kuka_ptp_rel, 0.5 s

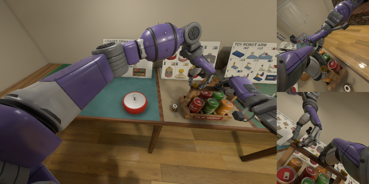R joints 77 51 -52 108 -164 29 -131, 644 -134 189, 63 28 -72, 66 31 69, 0, tips 16 52 121, 25 55 126, 6 55 126, -10 42 59. L joints 117 16 -75 63 103 -70 -38, 603 -36 198, 0 -1 -100, -16 99 -1, 23, tips 13 -26 124, 24 -63 126, 6 -64 125, -10 -41 57. Torso joints 372. Base. Head 29 44. Camera 174 40 476, 63 35 -69, 49 -87 0

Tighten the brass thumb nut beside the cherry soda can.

R: PTP_REL {A1 -0.42, A2 -0.15, A3 0.00, A4 -0.35, A5 -0.30, A6 -0.35, A7 0.06}
L: PTP_REL {A1 4.89, A2 4.85, A3 -10.28, A4 21.51, A5 -30.56, A6 6.22, A7 69.59}
L: GRIP(33.5)
L: SET_thumb({thumb_x 1.8, thumb_y 3.3, thumb_z 1.3})
L: SET_index({index_x 0.0, index_y -6.6, index_z 0.0})
L: SET_middle({middle_x 0.0, middle_y -5.3, middle_z 0.0})
L: SET_ring({ring_x 0.1, ring_y 0.9, ring_z 8.7})
SET_torso({t1 2.5})
